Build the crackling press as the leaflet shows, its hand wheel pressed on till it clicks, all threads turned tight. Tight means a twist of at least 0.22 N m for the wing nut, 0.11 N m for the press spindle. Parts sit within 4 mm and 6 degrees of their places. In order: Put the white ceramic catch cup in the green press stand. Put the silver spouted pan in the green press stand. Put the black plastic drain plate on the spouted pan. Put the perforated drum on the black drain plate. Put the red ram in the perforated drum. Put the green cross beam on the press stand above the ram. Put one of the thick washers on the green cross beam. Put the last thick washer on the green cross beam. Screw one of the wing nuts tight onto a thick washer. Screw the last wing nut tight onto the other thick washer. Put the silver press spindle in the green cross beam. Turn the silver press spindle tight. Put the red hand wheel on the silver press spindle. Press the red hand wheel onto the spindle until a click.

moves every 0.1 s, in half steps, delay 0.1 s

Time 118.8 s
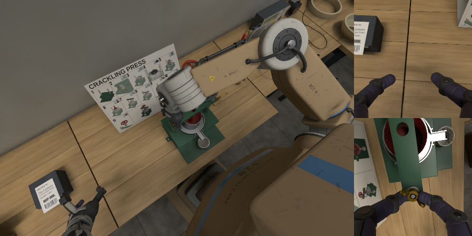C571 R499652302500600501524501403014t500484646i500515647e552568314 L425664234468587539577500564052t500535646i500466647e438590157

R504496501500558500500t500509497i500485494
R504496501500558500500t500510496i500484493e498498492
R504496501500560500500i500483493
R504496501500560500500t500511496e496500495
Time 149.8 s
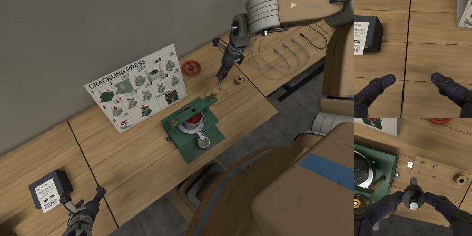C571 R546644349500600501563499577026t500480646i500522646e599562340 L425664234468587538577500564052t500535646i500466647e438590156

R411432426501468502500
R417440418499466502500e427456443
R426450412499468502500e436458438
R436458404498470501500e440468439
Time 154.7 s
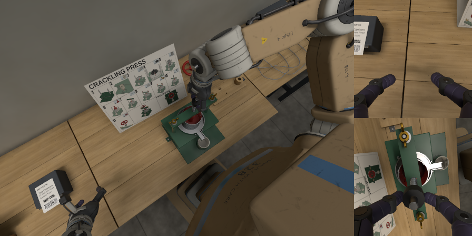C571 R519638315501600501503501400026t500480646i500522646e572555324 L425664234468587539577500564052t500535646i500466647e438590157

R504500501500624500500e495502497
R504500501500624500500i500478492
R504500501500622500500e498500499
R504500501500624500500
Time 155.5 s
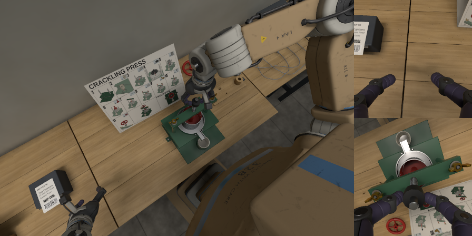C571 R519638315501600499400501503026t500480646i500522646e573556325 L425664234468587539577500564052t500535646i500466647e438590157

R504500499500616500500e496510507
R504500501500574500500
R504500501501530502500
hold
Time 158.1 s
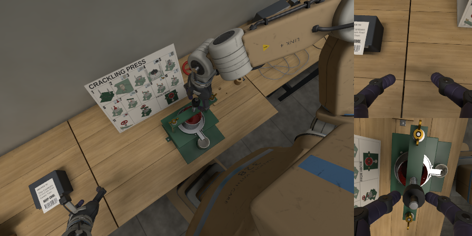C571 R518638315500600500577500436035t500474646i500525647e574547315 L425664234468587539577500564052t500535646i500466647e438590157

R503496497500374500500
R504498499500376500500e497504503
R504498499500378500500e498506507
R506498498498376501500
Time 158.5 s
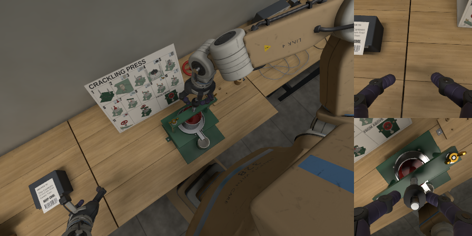C571 R518638315500600500598500518035t500474646i500526647e574548316 L425664234468587539577500564052t500535646i500466647e438590157

R506498500500374500500e498502501
R506496500500374500500i500500499e496502501
R504498499500376500500
R504498501500374500500e496502499
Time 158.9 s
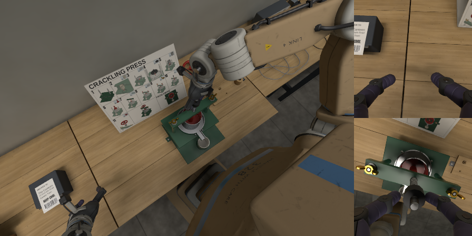C571 R519638315500600500549500587035t500474646i500525646e575547315 L425664234468587539577500563052t500535646i500466647e438590156

R504498501500374500500
R504498501500376500500
R504496501500382500500
R504498501500424500500
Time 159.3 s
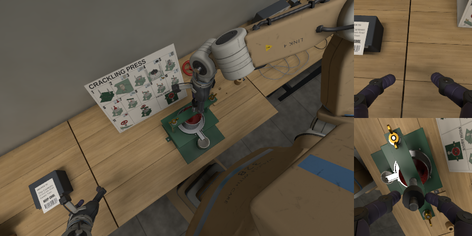C571 R519638315500600500464500593035t500474646i500525646e575546313 L425664234468587539577500564052t500535646i500466647e438590156

hold
R502498501
hold
Rt500505500i500496500
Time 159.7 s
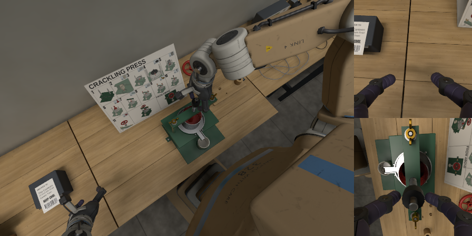C571 R519638315500600500452500588035t500474646i500525646e575545312 L425664234468587539577500564052t500535646i500466647e438590157

R504498499500504500500
R504498499500508500500t500505500
R504498499500518500500t500501500i500500501
R502498501500528500500t500506498i500491498
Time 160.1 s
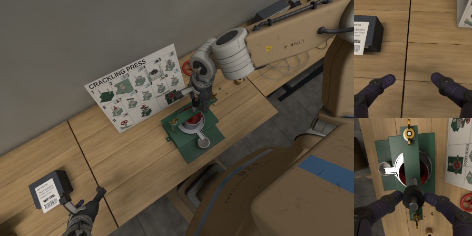C571 R519638315500600500458500591030t500477646i500524647e575546313 L425664234468587539577500564052t500535646i500466647e438590157

R502498501500548500500t500512496i500482494
R502498499500570500500t500515494i500477491
R504498499501594502500t500515494i500479491
R504498499501612502500t500516494i500478492
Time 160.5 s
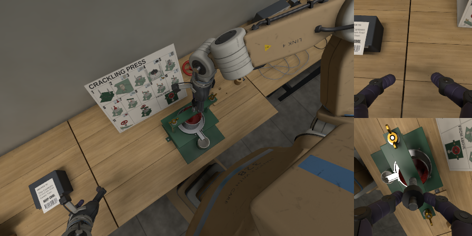C571 R519638315500600500504500600026t500479646i500521646e575548316 L425664234468587539577500564052t500535646i500466647e438590157

R504498499500620500500
R502498499500626500500
R502498499500624500500
R504498501500622500500
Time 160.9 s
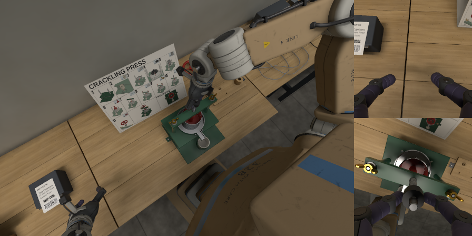C571 R519638315500600500579500562026t500479646i500521646e574551320 L425664234468587539577500564052t500535646i500466647e438590156

R504498501500622500500
R504498501500624500500e493514512
R504498499500624500500
R504498499502624499500
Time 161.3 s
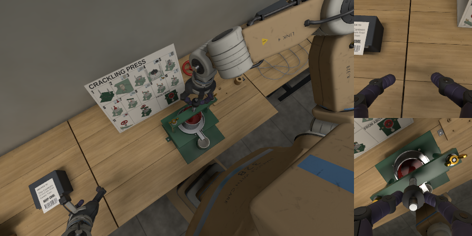C571 R519639315500600500598500480026t500479646i500521646e573555324 L425664234468587539577500564052t500535646i500466647e438590156

R504498501500624500500e492514507
R504498499500626500500e494506502
R504498499500624500500e496502499
R504498499500622500500e495500497
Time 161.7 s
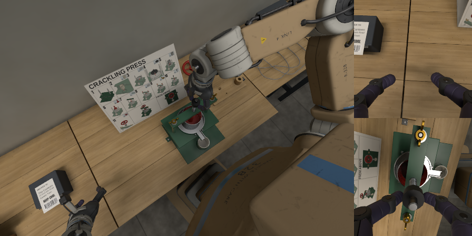C571 R519639315500600500547500412026t500479646i500521646e573556325 L425664234468587539577500563052t500535646i500466647e438590156

R504498499500622500500e495500497
R504498499500624500500e495502497
R504498499500622500500
R504498499500626500500e496502499
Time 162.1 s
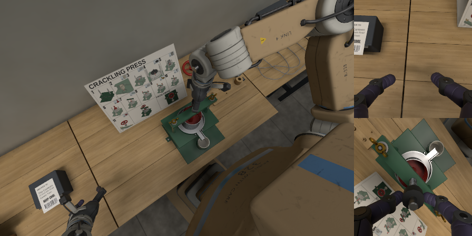C571 R519639315500600500463500407026t500479646i500521646e572557325 L425664234468587539577500564052t500535646i500466647e438590156

R504498499500624500500
R504498499500624500500e497498497
R504498499500622500500
R504498499500624500500e496498495
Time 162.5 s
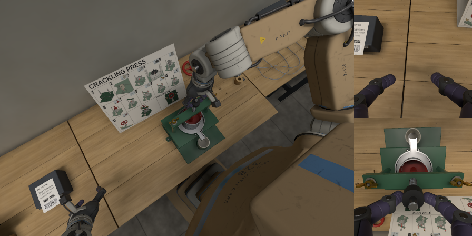C571 R519639315500600500405500468026t500479646i500521646e572557325 L425664234468587539577500564052t500535646i500466647e438590156

R504498499500626500500
R504498499500616500500
R504498499500574500500
R504496499500530500500
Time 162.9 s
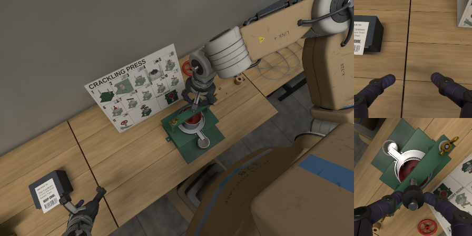C571 R519639315500600500409500542026t500479646i500521646e572559327 L425664234468587539577500564052t500535646i500466647e438590156

hold
hold
R504498499500492500500t500512496i500483493e498494494
R504498499500478500500t500504499i500494498
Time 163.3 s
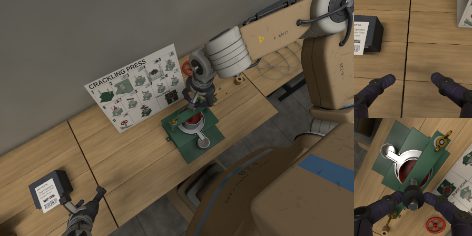C571 R519639315500600500410500543026t500479646i500521646e572558327 L425664234468587539577500564052t500535646i500466647e438590156

R504496499500440500500t500499500i500501500
R502496499500402500500t500497500i500503500
R502498499500382500500t500497500e501484483
R504498499500378500500i500502500
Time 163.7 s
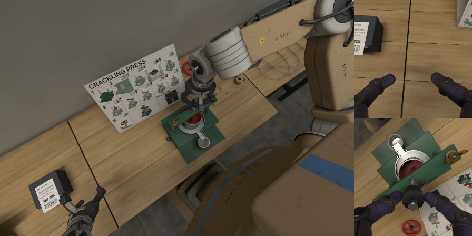C571 R519639315501600500401501486032t500476646i500524646e572556324 L425664234468587539577500564052t500535646i500466647e438590156

R504498501500378500500
R504498501500376500500t500499500e503484482
R504498501498376501500
R504496499498376501500
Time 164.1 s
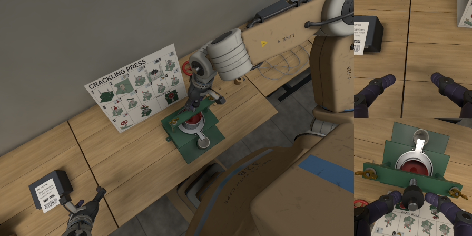C571 R519639315500600500446500416034t500474646i500525646e574552321 L425664234468587539577500564052t500535646i500466647e438590156

R502498499500378500500e498484480
R502498499500380500500
R504498501500378500500
R504498501500380500500
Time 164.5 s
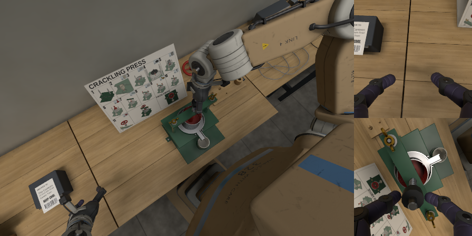C571 R519639315501600500530500404034t500474646i500525646e574549317 L425664234468587539577500564052t500535646i500466647e438590156

R504498501501380502500
R504498499500376500500e498500499
R504498499500376500500
R502498499498376501500e497504503
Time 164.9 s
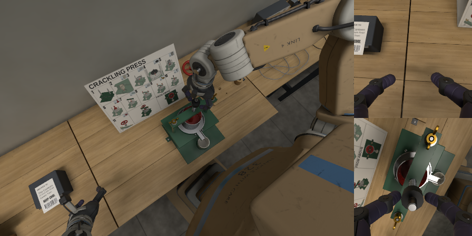C571 R519639315500600500592500460034t500474646i500525646e574548316 L425664234468587539577500564052t500535646i500466647e438590157

R504498501500378500500e497504503
R504496499500378500500
R504498499500378500500e497500497
R502498499500378500500e498502499
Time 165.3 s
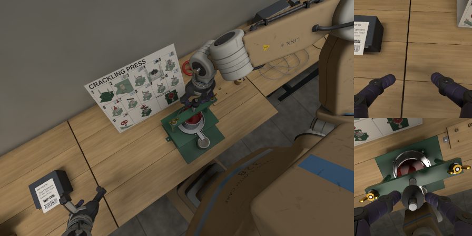C571 R519639315501600500591499542034t500474646i500525646e574548316 L425664234468587539577500564052t500535646i500466647e438590157

R502498501498376501500e497504503
R504496501500378500500
R504498499500376500500e496502501
R504498499500376500500
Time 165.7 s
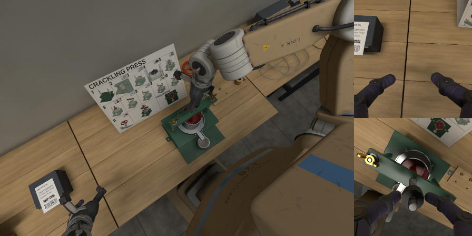C571 R519639315500600500516500599034t500474646i500525646e574547315 L425664234468587539577500564052t500535646i500466647e438590157

R502498501498378501500
R502498501500388500500
R504498499500426500500
hold
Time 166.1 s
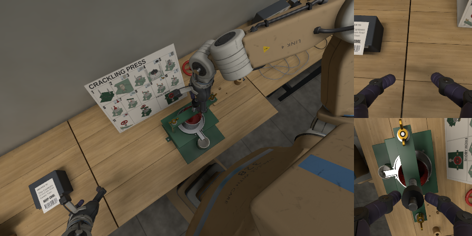C571 R519639315500600500455500589034t500474646i500525646e574546313 L425664234468587539577500564052t500535646i500466647e438590157

hold
hold
R504498501500504500500t500505500i500495500
R504498499500508500500
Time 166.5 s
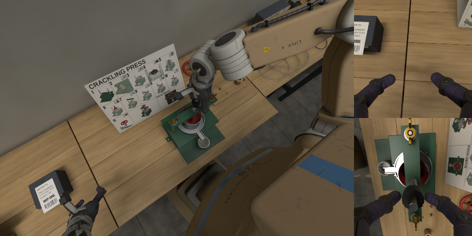C571 R519639315501600500454500589030t500476646i500523646e574546313 L425664234468587539577500564052t500535646i500466647e438590157

R504498499500518500500t500505500
R502498499501528502500t500502499i500496499
R502498499501548502500t500508497i500487496
R504498501500570500500t500514495i500479492
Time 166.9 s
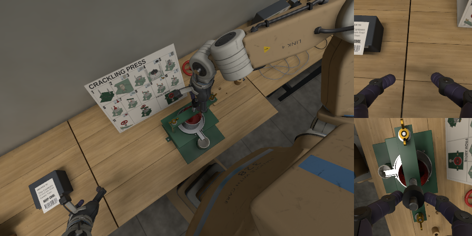C571 R519639315500600500472500596028t500478646i500522647e574547314 L425664234468587539577500564052t500535646i500466647e438590157

R504498501500596500500t500515494i500477491
R504498499500614500500t500516494
R504498499501620502500
R504498499500622500500
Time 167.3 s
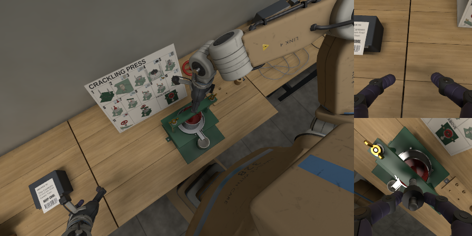C571 R519640315500600500544500590026t500479646i500521646e574550318 L425664234468587539577500564052t500535646i500466647e438590157

R504498499500626500500
R504498499500626500500e493516512
R504498499500626500500
R504498499500622500500
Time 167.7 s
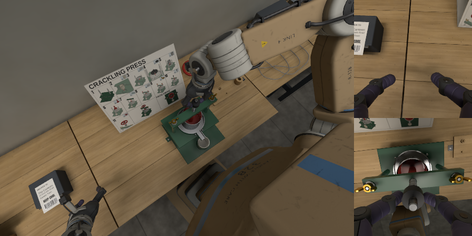C571 R519640315500600500597500523026t500479646i500521646e573553322 L425664234468587539577500564052t500535646i500466647e438590156

R504498499500622500500
R504498499500626500500
R504498499500624500500
R504498499502622499500e494504500
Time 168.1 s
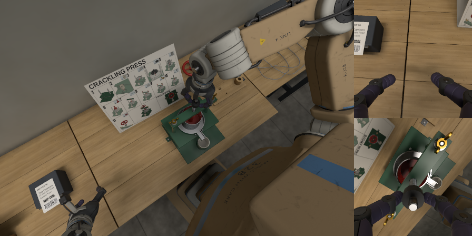C571 R519640315500600500581500441026t500479646i500521646e572557326 L425664234468587539577500564052t500535646i500466647e438590156

R504498499502624499500
R504498499500622500500e496496495
R504498499498624501500
R504498499500624500500e497500497
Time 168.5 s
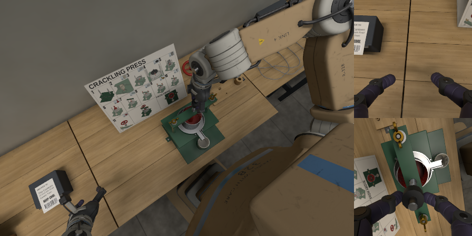C571 R519640315500600500506500400026t500478646i500521646e572557326 L425664234468587539577500564052t500535646i500466647e438590156

R504498499500624500500e496502499
R504498499500624500500e497498497
R504498499500624500500e496502499
R504498499500624500500e497500497
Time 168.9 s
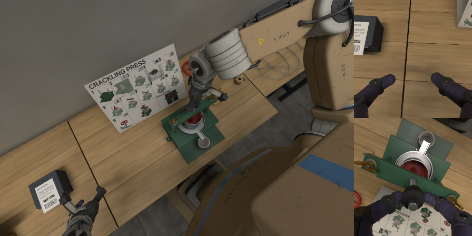C571 R519640315500600500427500432026t500479646i500521646e572557326 L425664234468587539577500564052t500535646i500466647e438590156

R504498499500624500500e498502499
R504498499500624500500e498500499
R504498499500626500500e496504501
R504498499500618500500
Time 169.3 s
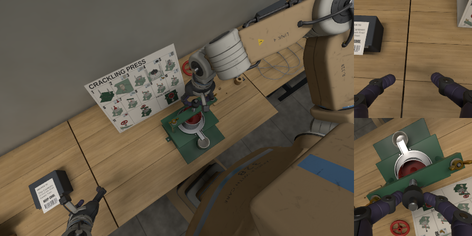C571 R519641315500600500403500523026t500479646i500521646e572557326 L425664234468587539577500564052t500535646i500466647e438590156

R504498499501574502500
R504496499501528502500
R504496499500506500500
hold
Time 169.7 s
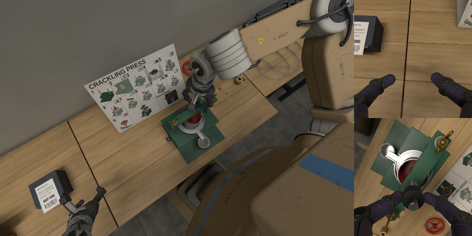C571 R519641315500600500410500544026t500479646i500521646e572559327 L425664234468587539577500564052t500535646i500466647e438590156

hold
hold
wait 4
R503496497500492500500t500508498i500488497
R503496497500478500500t500501500i500499500
